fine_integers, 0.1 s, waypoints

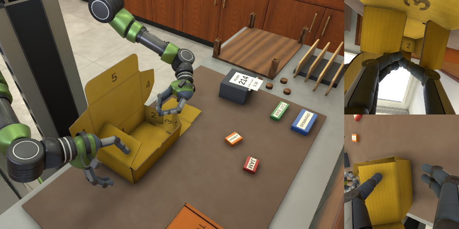R 552 -69 111, 23 54 -81, 18 -84 -51, 77, tips 0 -48 145, 12 46 147, -12 46 146. L 459 181 93, 17 -95 -27, 96 22 -16, 0, tips 0 3 142, 12 -6 145, -12 -11 147. Base. Camera 996 -258 733, -54 49 -68, 67 74 0
55229,-6904,11070,-25450,-1412,-3736,7710,0,-4797,14506,1151,4636,14656,-1152,4609,14632,45905,18132,9302,11408,16208,-10567,0,0,279,14221,1151,-632,14507,-1151,-1072,14678,0,0,0

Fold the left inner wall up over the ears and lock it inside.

54929,-4838,9456,-25342,-1398,-3776,5445,0,-3113,14401,1152,3443,14606,-1152,3331,14581,45840,17546,8341,11403,16138,-10951,553,0,1146,14523,1151,-1109,14635,-1151,-1059,14681,-17,51,1
